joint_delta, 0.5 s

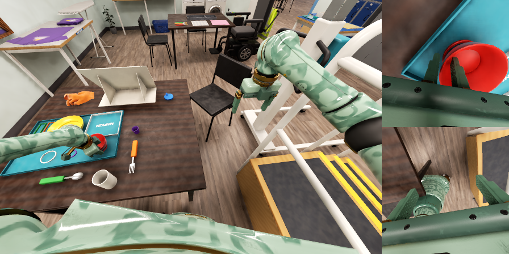R joints 77 27 -60 87 127 -141 93, 520 -163 309, -1 -1 -100, 25 -97 0, 110. L joints 39 75 -74 83 80 -50 -7, 375 550 34, 16 12 -98, 61 77 19, 22. Torso joints 376. Base. Head 8 52. Camera 127 11 660, 61 9 -79, 14 -99 0

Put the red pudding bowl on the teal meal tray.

L513511500540485437558500 B500500500
